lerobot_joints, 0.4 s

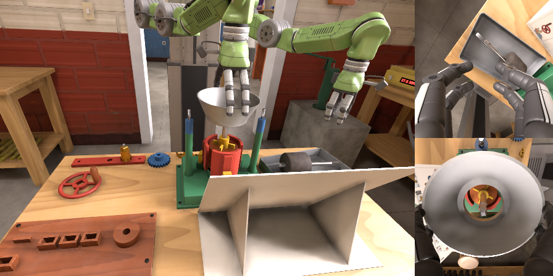R joints -29 12 61 38 123 144 -29, 524 47 294, 0 0 -100, -100 -1 0, 126, tips 18 -88 137, 18 88 137, -18 88 137, -18 -89 136. L joints 31 -7 72 38 134 128 -126, 473 431 221, 0 0 -100, 65 -76 0, 33, tips 19 25 147, 18 -25 147, -18 -24 147, -18 25 146. Torso joints 793. Base. Camera 1051 -90 490, -85 14 -50, 13 99 5
{"right_j1.pos": -28.8, "right_j2.pos": 12.0, "right_j3.pos": 61.5, "right_j4.pos": 37.5, "right_j5.pos": 122.8, "right_j6.pos": 144.1, "right_j7.pos": -28.8, "right_grip.pos": 100, "right_thumb_x.pos": 18.4, "right_thumb_y.pos": -88.4, "right_thumb_z.pos": 136.8, "right_index_x.pos": 18.4, "right_index_y.pos": 88.3, "right_index_z.pos": 136.6, "right_middle_x.pos": -18.4, "right_middle_y.pos": 87.7, "right_middle_z.pos": 137.2, "right_ring_x.pos": -18.4, "right_ring_y.pos": -89.4, "right_ring_z.pos": 136.4, "left_j1.pos": 30.7, "left_j2.pos": -6.8, "left_j3.pos": 71.7, "left_j4.pos": 37.5, "left_j5.pos": 134.3, "left_j6.pos": 127.9, "left_j7.pos": -126.0, "left_grip.pos": 27, "left_thumb_x.pos": 18.5, "left_thumb_y.pos": 24.8, "left_thumb_z.pos": 146.6, "left_index_x.pos": 18.4, "left_index_y.pos": -24.7, "left_index_z.pos": 146.6, "left_middle_x.pos": -18.4, "left_middle_y.pos": -24.5, "left_middle_z.pos": 146.7, "left_ring_x.pos": -18.4, "left_ring_y.pos": 24.7, "left_ring_z.pos": 146.5, "t1.pos": 792.6, "forward.pos": 0.0, "left.pos": 0.0, "turn_left.pos": 0.0}

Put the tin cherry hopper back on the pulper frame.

{"right_j1.pos": -28.9, "right_j2.pos": 11.8, "right_j3.pos": 49.9, "right_j4.pos": 43.8, "right_j5.pos": 130.8, "right_j6.pos": 133.1, "right_j7.pos": -20.7, "right_grip.pos": 100, "right_thumb_x.pos": 18.4, "right_thumb_y.pos": -76.1, "right_thumb_z.pos": 142.5, "right_index_x.pos": 18.4, "right_index_y.pos": 77.2, "right_index_z.pos": 141.9, "right_middle_x.pos": -18.4, "right_middle_y.pos": 66.5, "right_middle_z.pos": 146.3, "right_ring_x.pos": -18.4, "right_ring_y.pos": -72.6, "right_ring_z.pos": 144.3, "left_j1.pos": 30.7, "left_j2.pos": -6.8, "left_j3.pos": 71.6, "left_j4.pos": 37.6, "left_j5.pos": 134.3, "left_j6.pos": 127.9, "left_j7.pos": -126.0, "left_grip.pos": 27, "left_thumb_x.pos": 18.5, "left_thumb_y.pos": 24.8, "left_thumb_z.pos": 147.0, "left_index_x.pos": 18.4, "left_index_y.pos": -24.5, "left_index_z.pos": 146.7, "left_middle_x.pos": -18.4, "left_middle_y.pos": -24.6, "left_middle_z.pos": 146.5, "left_ring_x.pos": -18.4, "left_ring_y.pos": 23.9, "left_ring_z.pos": 146.6, "t1.pos": 792.8, "forward.pos": -0.1, "left.pos": 0.0, "turn_left.pos": 0.0}
